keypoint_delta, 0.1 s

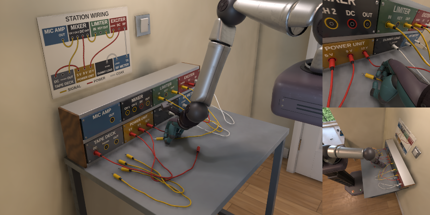R -3 597 1010, -46 89 -2, -4 0 100, 6, tips 18 32 106, 18 62 108, 6 44 74, -10 40 66, -22 39 59. Base. Camera 594, -1 41 91, 100 3 0

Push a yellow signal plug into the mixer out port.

R499501501499500495499500504t500499500i500499500m500500500r500500500l500501500 B500500500
